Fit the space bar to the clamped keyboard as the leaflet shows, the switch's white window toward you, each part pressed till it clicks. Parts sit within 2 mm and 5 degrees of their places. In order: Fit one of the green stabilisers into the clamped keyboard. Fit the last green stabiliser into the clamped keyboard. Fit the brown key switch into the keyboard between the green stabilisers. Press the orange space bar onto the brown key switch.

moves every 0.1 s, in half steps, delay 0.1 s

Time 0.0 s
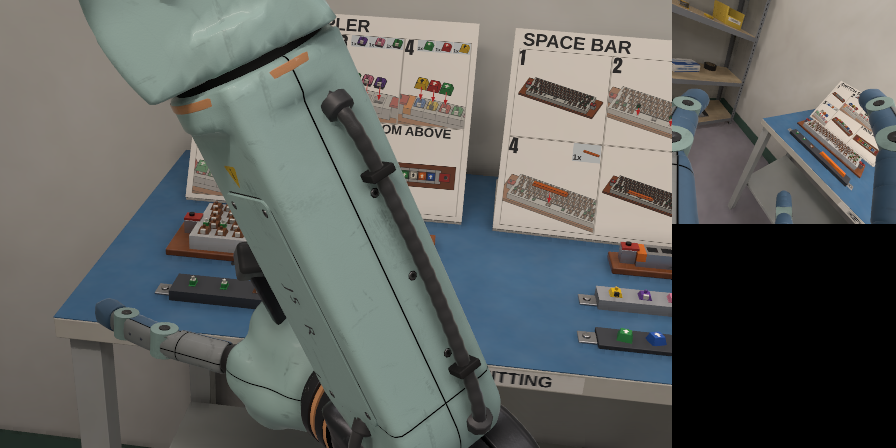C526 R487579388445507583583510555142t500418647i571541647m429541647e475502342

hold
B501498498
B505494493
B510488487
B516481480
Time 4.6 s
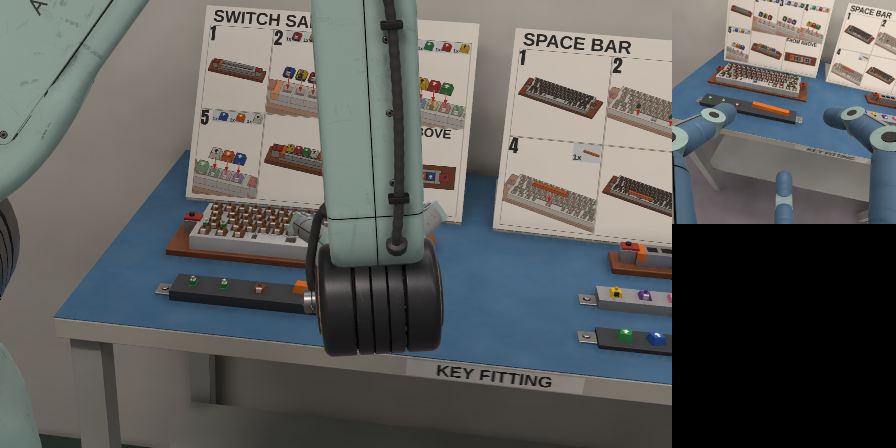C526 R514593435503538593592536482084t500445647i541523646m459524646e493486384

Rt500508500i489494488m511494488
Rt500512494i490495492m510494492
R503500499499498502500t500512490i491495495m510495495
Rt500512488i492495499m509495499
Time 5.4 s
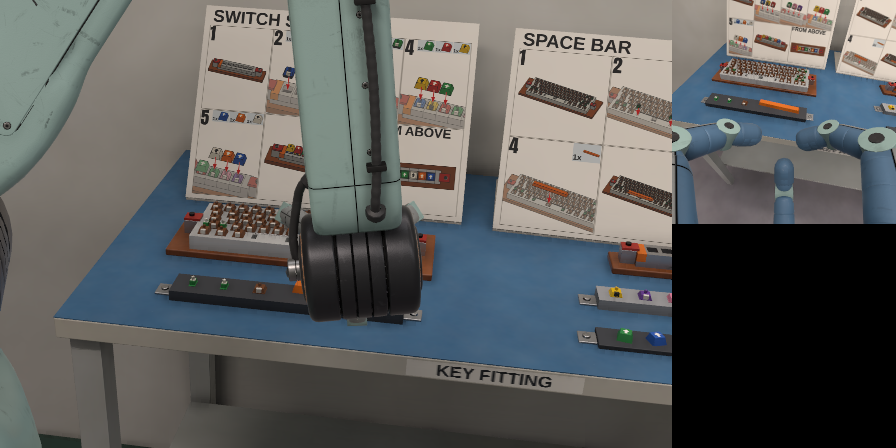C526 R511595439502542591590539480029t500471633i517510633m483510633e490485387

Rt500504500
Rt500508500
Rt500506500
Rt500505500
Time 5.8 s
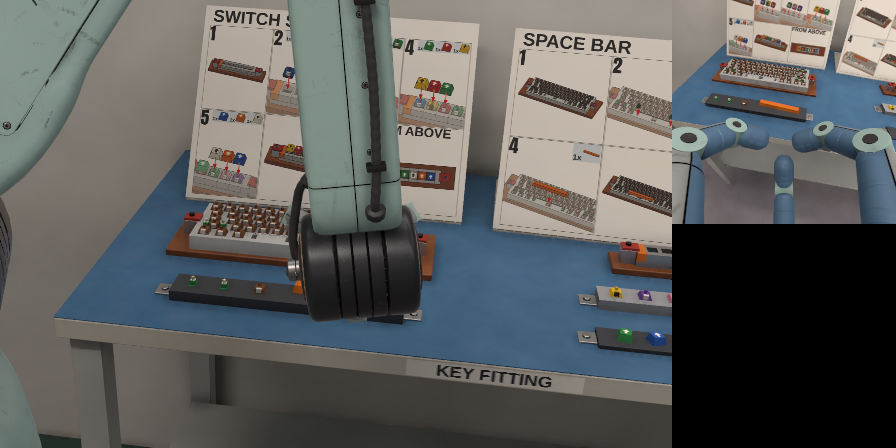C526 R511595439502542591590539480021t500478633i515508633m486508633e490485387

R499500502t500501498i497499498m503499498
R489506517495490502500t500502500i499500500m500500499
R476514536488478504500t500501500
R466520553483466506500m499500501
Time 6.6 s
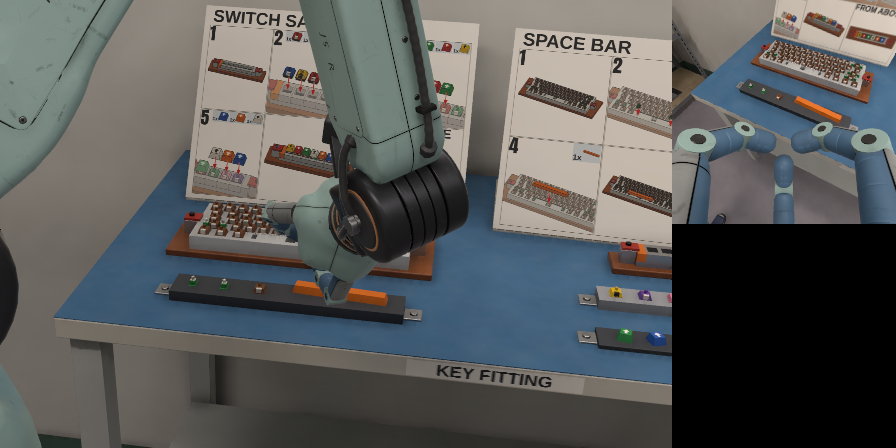C526 R501601454470557576591541505016t500484633i514508633m486508633e486486398

R448534579472432483500
R454532575477432477500
R456532569479434471500
R456532563482434468500
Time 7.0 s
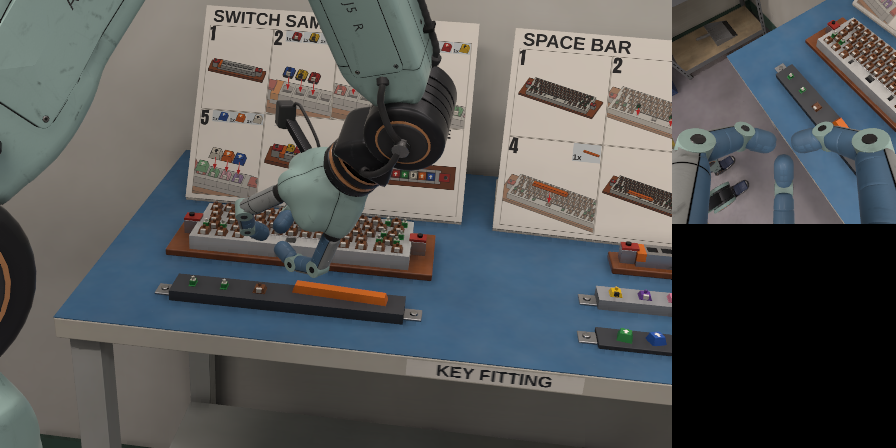C526 R489609471448575540584536542016t500484633i514508633m486508633e482492413

R457530559488434464500
R461530554493436461500
R463528548498438459500
R467526543502440458500
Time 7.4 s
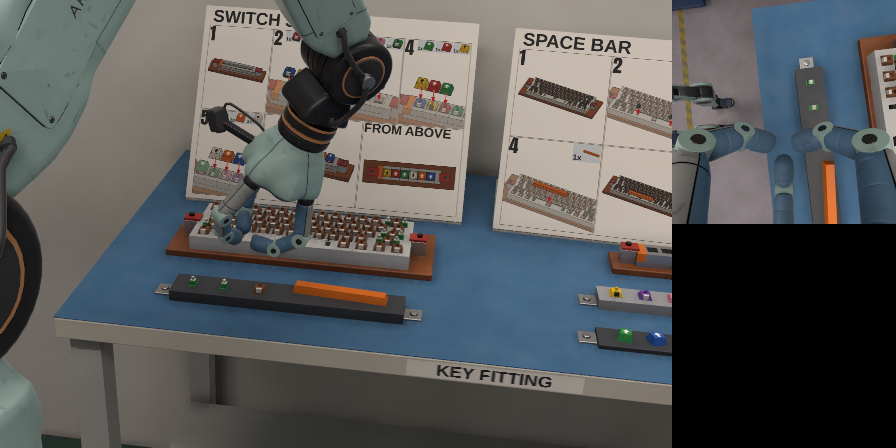C526 R480617483460591506561522576016t500484633i514508633m486508633e473499427

R469526538504444459500
R474522531507452464500
R478516524508462471500
R486510514508474479500
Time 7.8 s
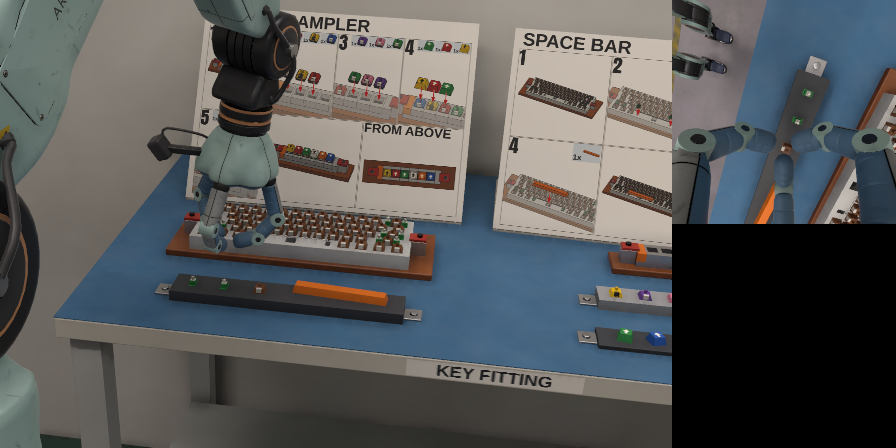C526 R474622492488599497529506596016t500484633i514508633m486508633e462501433

R490508509506482485500
R494504504503490492500
hold
hold
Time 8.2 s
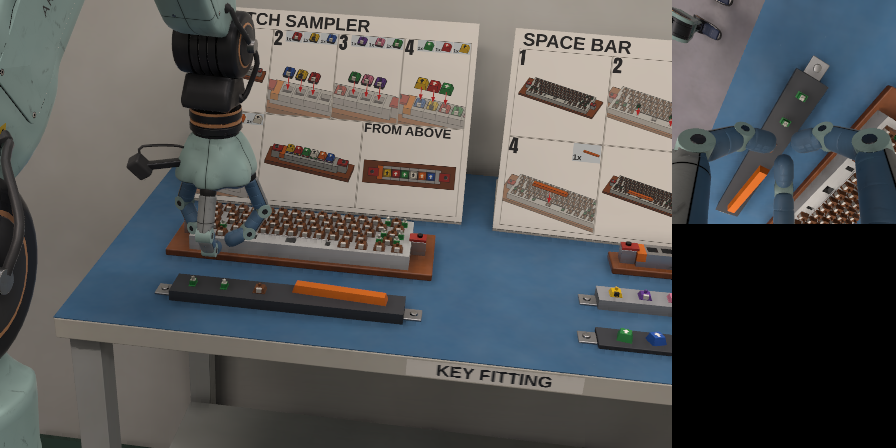C526 R472624494500600500515500599016t500484633i514508633m486508633e457501434

R493504502
R485508505
R476514506
R471520509
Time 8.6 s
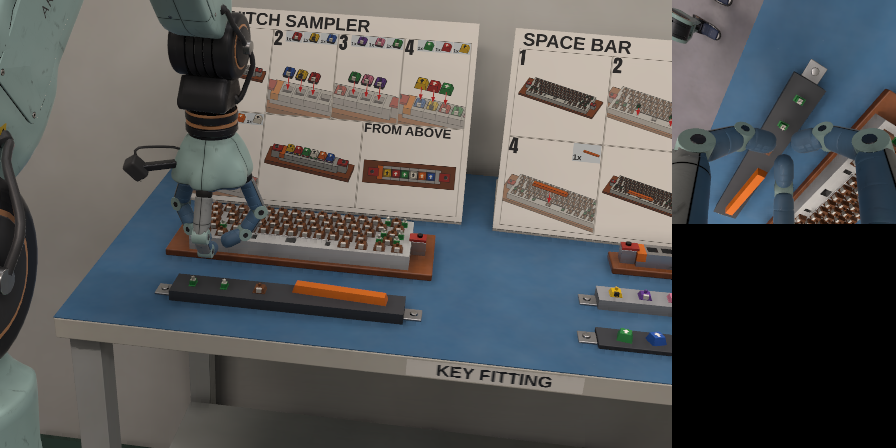C526 R470625495500600500515500599016t500484633i514508633m486508633e457502435

R474524507
R478526507500498500500
R486522503
R493518502
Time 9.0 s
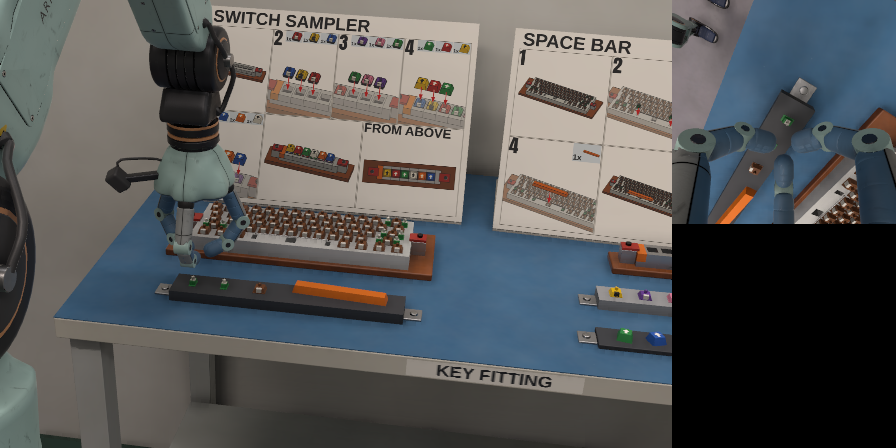C526 R465630496500600500514500599016t500484633i514508633m486508633e454505438

R497508501500500500500
hold
R500500500
hold
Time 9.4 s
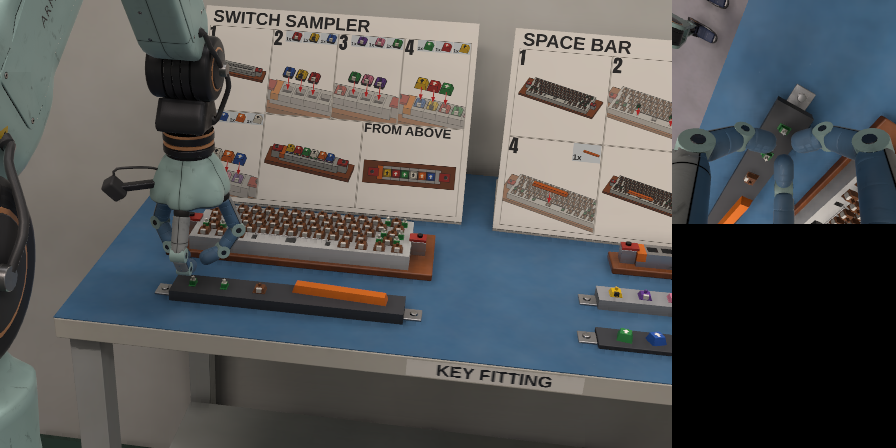C526 R464632497500600500514500599016t500484633i514508633m486508633e454506439

R500502500
R500512500500504500500
R500524500500506500500
R500526500
R500520500
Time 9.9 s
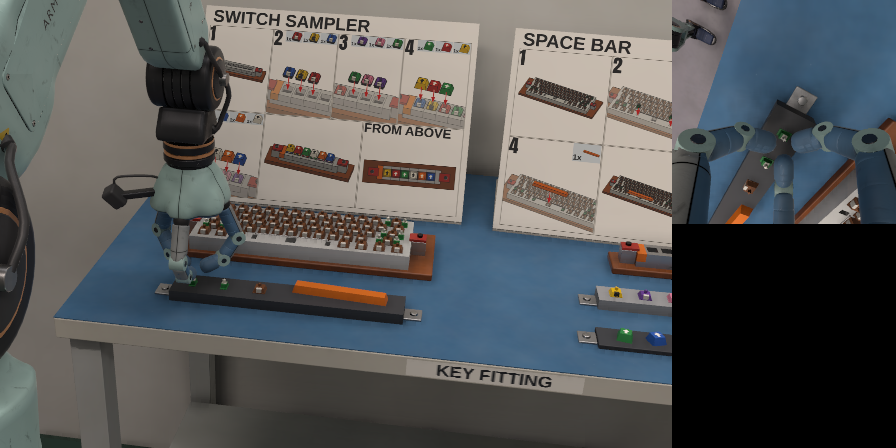C526 R464636497500600500516500599016t500484633i514508633m486508633e454508440

R500514500
R498510499
R498506499
hold
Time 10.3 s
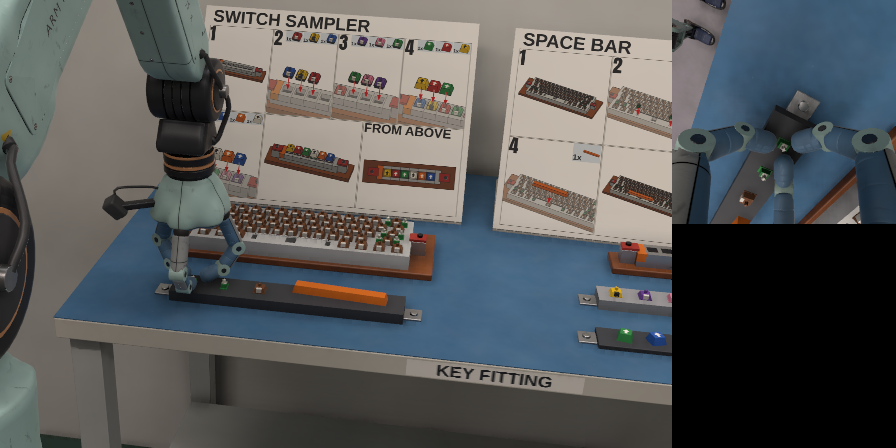C526 R464639497500600500516500599016t500484633i514508633m486508633e454510442

hold
Rt500505500i496498500m505498500
hold
Rt500505500i496498500m505497500
Rt500505500i496498500m505497500
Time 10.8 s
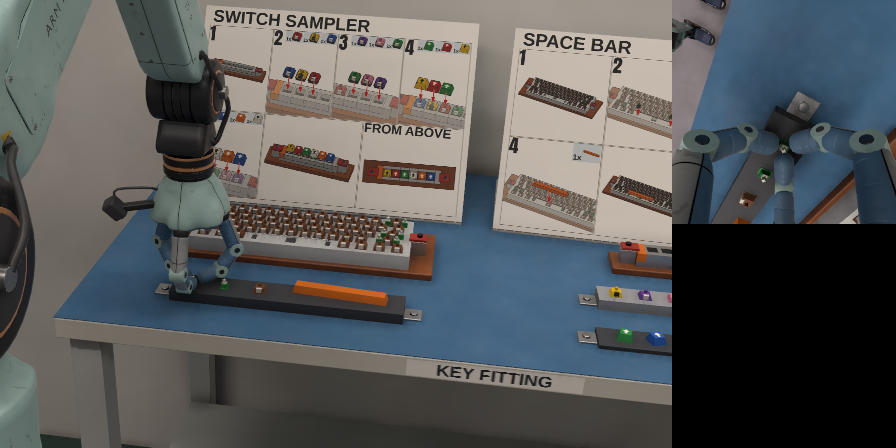C526 R464639497500600500516500599010t500487633i512507633m489507633e454510442

Ri496498500m504497500
Rt500500499i498499498m502499498
Rt500501498i497498497m503498496
hold
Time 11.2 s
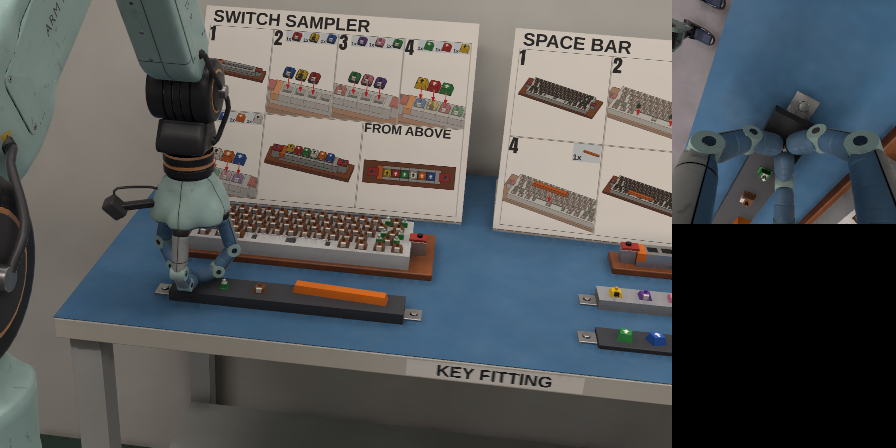C526 R464638497500600500516500599005t500490633i510506634m492505634e454510442

hold
Ri497499498
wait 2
R502496501
R502490501
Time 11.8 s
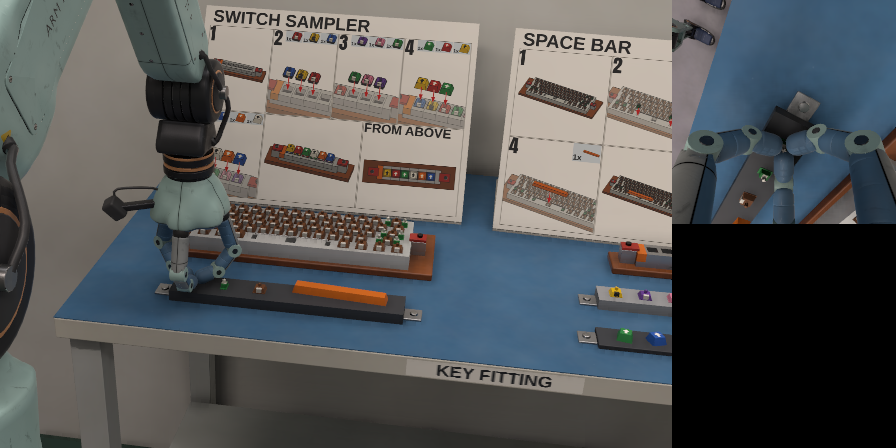C526 R464639497500600500516500599005t500489632i510505633m491505633e454510442

R500484500
R500482500
R505478510
R513476522
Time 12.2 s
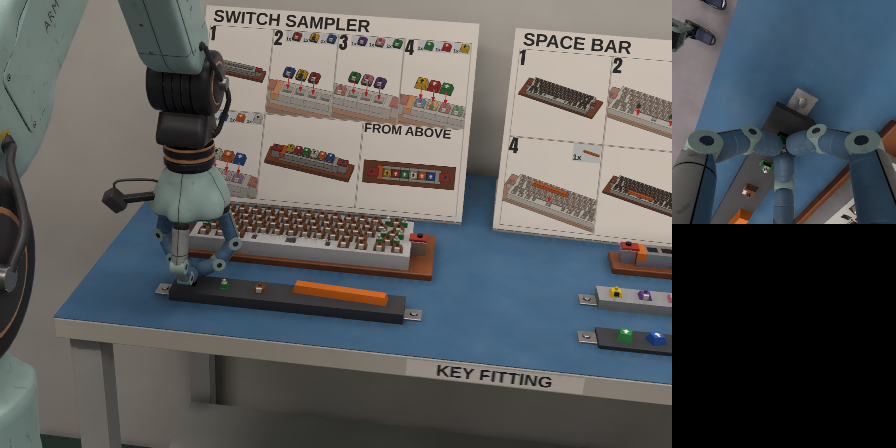C526 R464636497500600500516500599005t500489632i510505633m491505633e454508440

R524478534
R531480548
R539482561
R545486568500498500500
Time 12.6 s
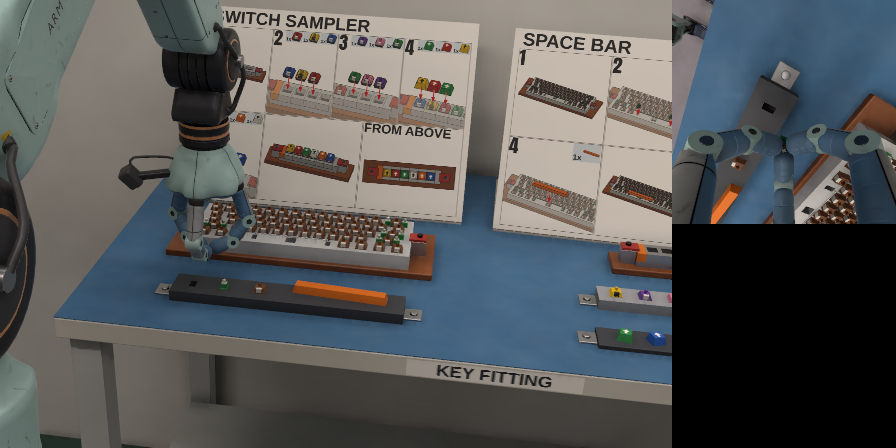C526 R469630504500600500516500599005t500489632i510505633m491505633e456510441

R542490565
R538494554
R529498543
R521504531
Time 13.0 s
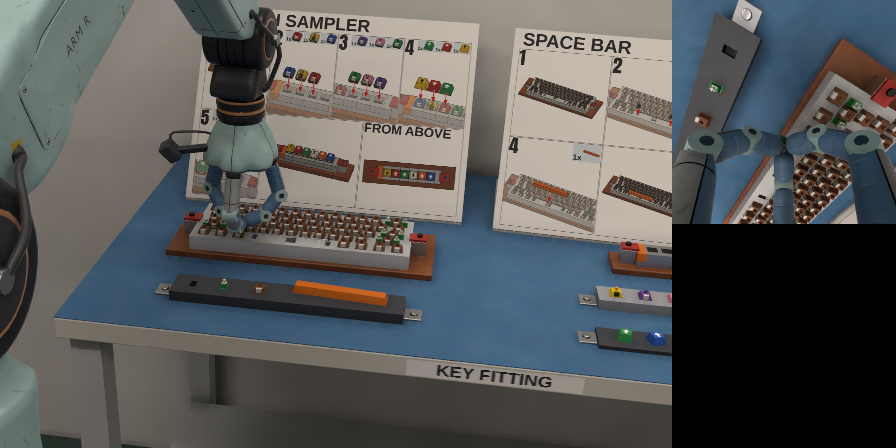C526 R478628517500600500516500599005t500489632i510505633m491505633e461520446

R514506520
R507506511
R503504503
hold
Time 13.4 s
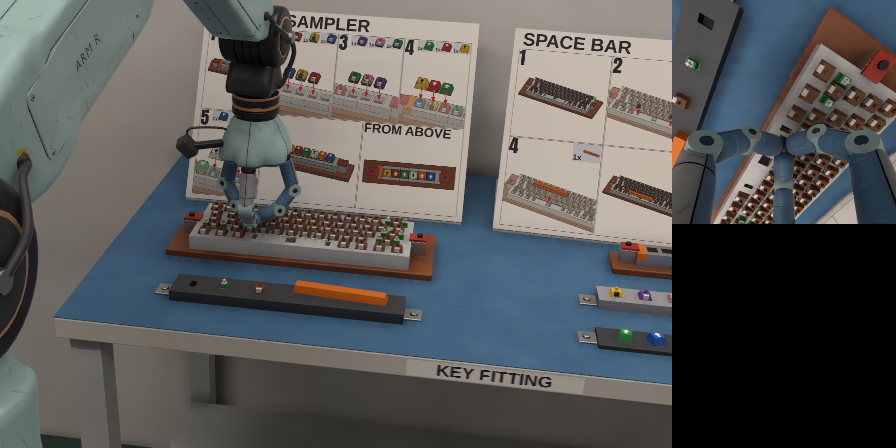C526 R481629522500600500516500599005t500489632i510505633m491505633e462525449

R500500500
R500500500500498500500
Rm503499499
hold
